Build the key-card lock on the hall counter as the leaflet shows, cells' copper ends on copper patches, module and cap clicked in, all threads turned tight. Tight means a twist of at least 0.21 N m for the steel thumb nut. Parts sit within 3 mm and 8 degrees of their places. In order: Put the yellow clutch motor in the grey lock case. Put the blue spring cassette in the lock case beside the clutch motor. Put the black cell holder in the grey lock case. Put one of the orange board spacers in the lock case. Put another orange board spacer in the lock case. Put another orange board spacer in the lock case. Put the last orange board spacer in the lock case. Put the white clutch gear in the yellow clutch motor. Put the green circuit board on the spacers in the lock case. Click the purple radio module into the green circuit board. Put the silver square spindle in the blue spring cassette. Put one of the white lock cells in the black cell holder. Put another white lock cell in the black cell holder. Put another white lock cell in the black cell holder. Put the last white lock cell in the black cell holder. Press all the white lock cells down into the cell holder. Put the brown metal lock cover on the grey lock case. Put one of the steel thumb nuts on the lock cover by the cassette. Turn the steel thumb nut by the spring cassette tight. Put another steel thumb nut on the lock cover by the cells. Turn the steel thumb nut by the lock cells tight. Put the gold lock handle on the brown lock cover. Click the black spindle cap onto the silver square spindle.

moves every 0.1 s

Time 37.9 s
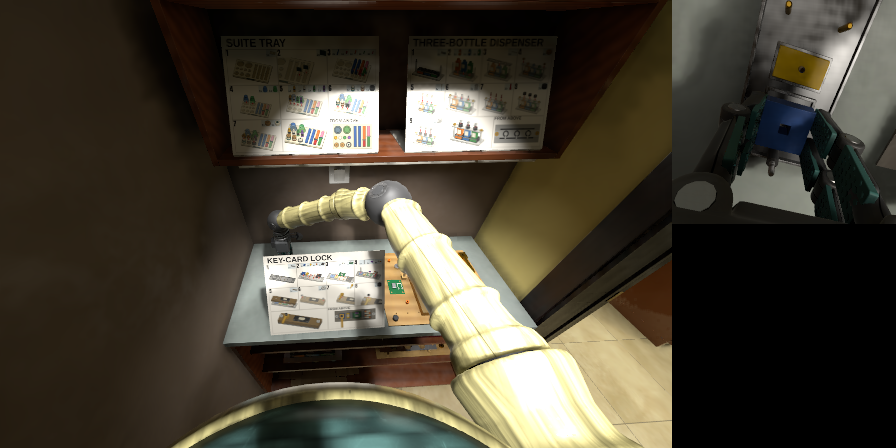C541 R443700422500600500506500400044e533582368

R501500500
hold
hold
hold
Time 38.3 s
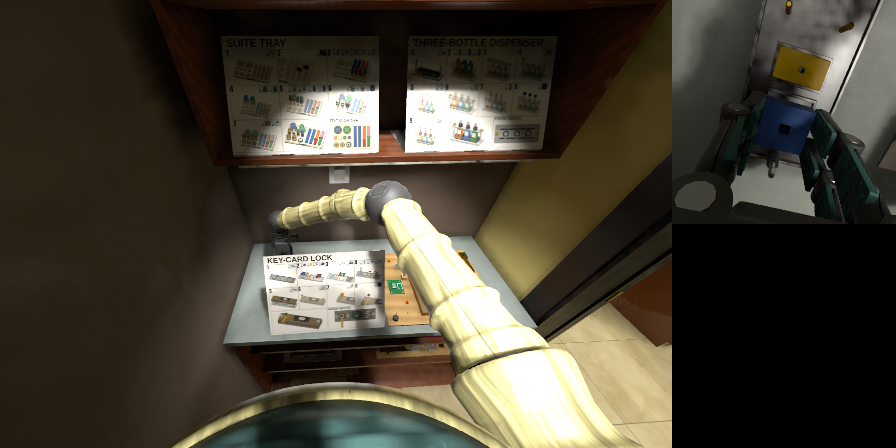C541 R444700422500600500505500400044e533582368

R501499500
R502499500
hold
hold
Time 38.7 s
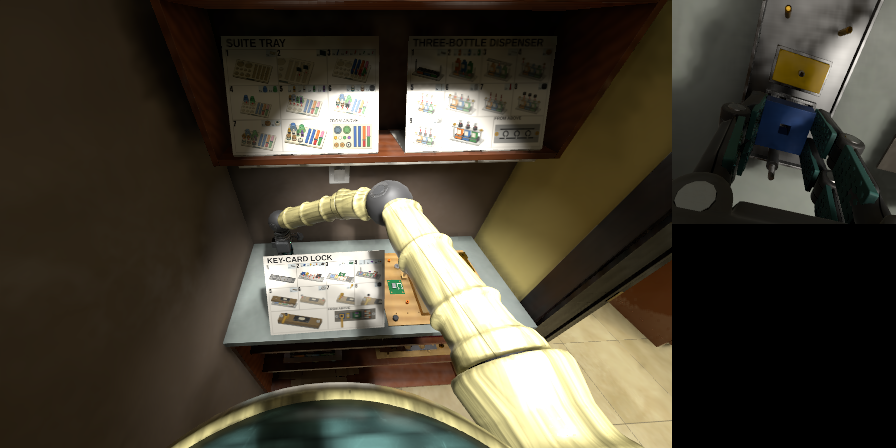C541 R444700422500600500505500400044e533582368

hold
R499501499
R500502499
R500502499
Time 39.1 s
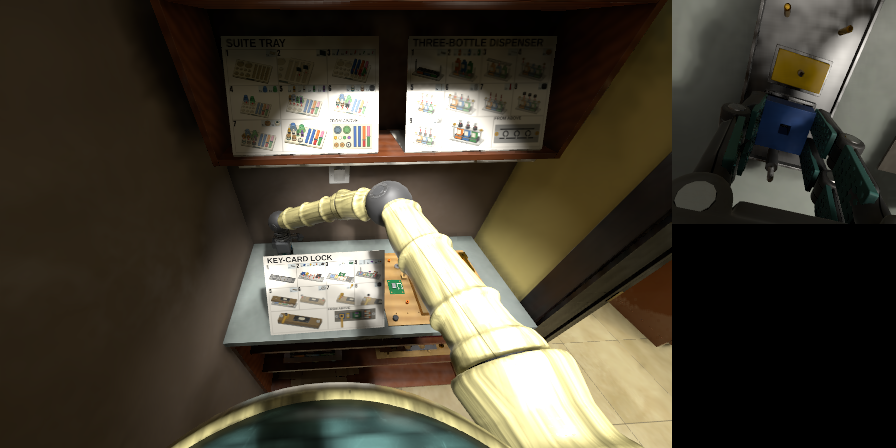C541 R444701422500600500505500400044e533582368

R500502500
R500503500
R500503500
R500502500
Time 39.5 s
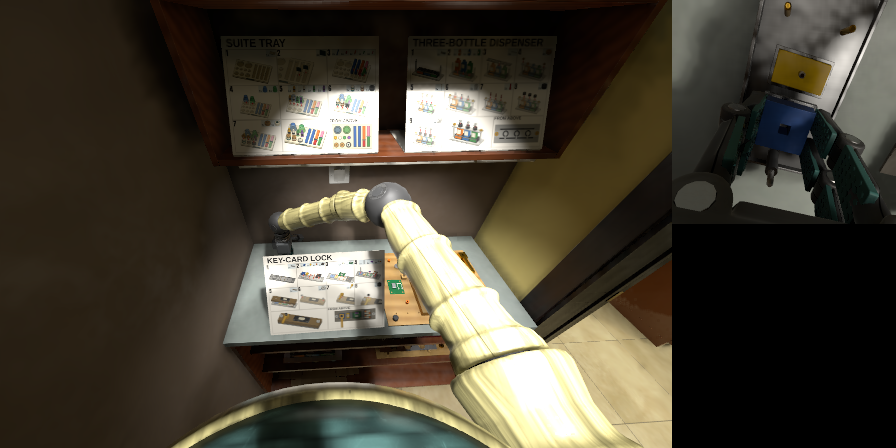C541 R444702422500600500505500400044e533583368

R500503500
R500504499
R500506499
hold
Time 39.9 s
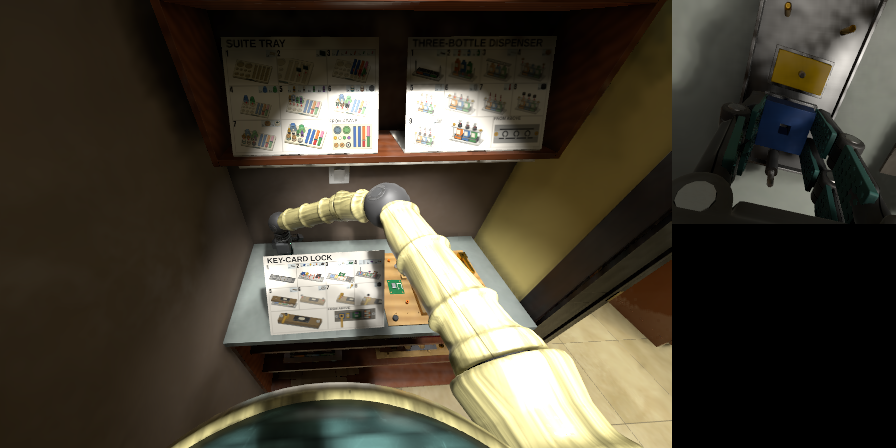C541 R444702422501600500505500400044e532584368

R500500500
hold
hold
R500500499500500500500
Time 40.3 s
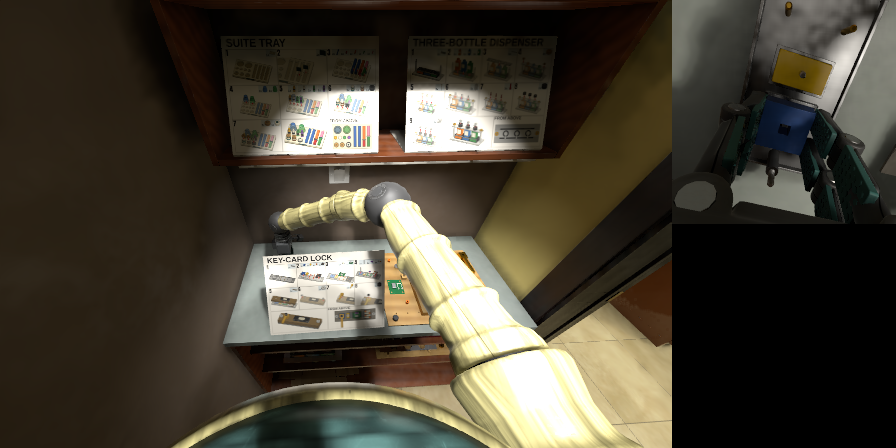C541 R444702422500600500505500400044e533583368

hold
hold
hold
R500499499
hold
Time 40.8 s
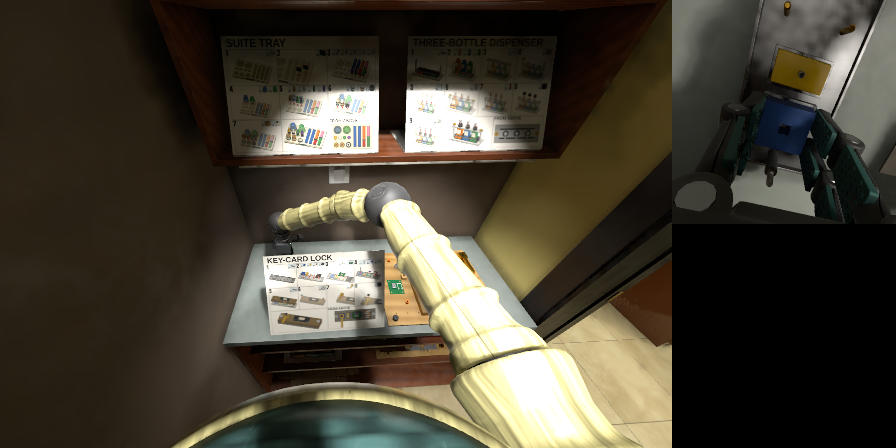C541 R444702422500600500505500400044e533583368

R500500499
R499502500
R499503500
R500504500
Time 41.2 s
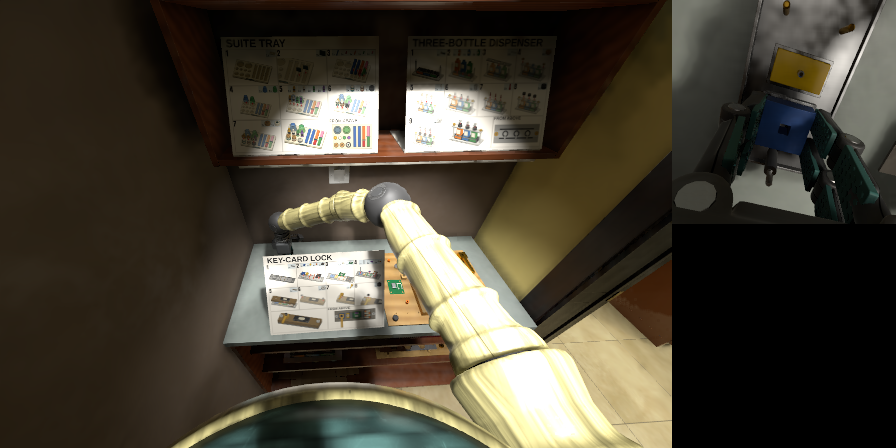C541 R444702422500600500505500400044e532583368

R500506500
hold
R500500500500500500500
hold
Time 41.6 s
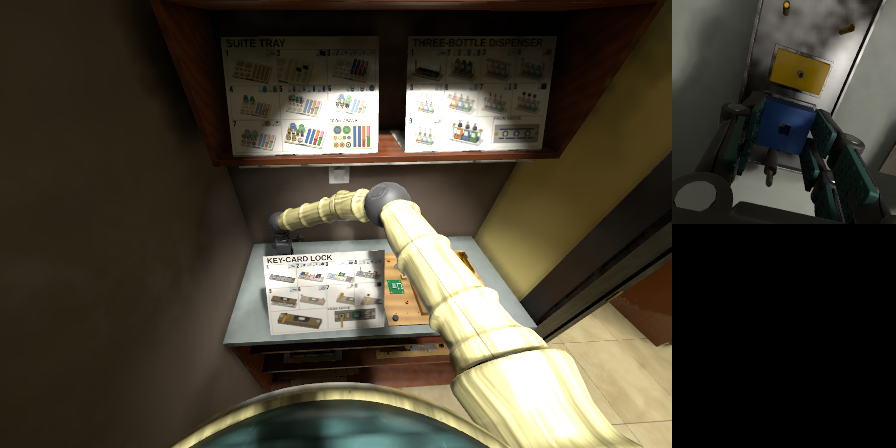C541 R444702422500600500505500400044e533583368

hold
hold
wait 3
R500502499
hold
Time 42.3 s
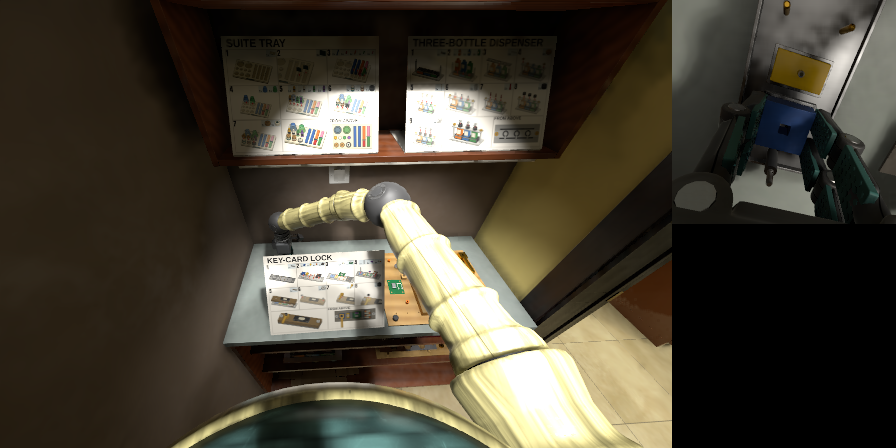C541 R444702422500600500505500400044e532583368

hold
R500503499
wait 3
R499503499
hold
R500503500
R501503500
hold
hold
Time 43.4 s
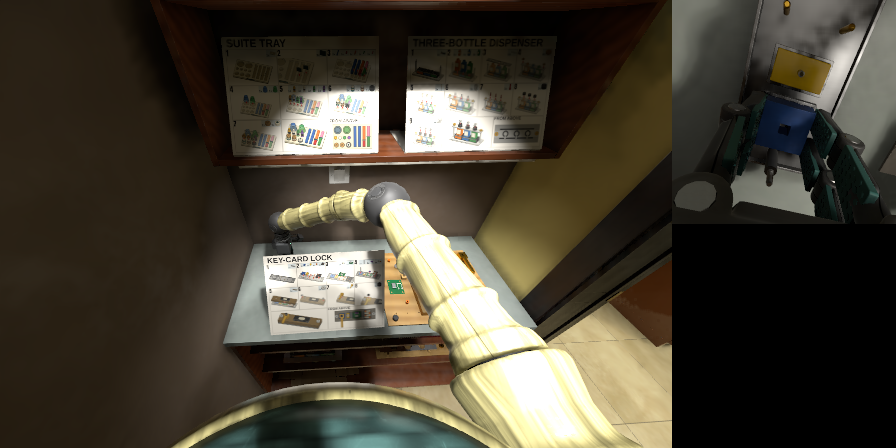C541 R444702422500600500505500400044e532583368

R502503499
hold
R500501500
hold
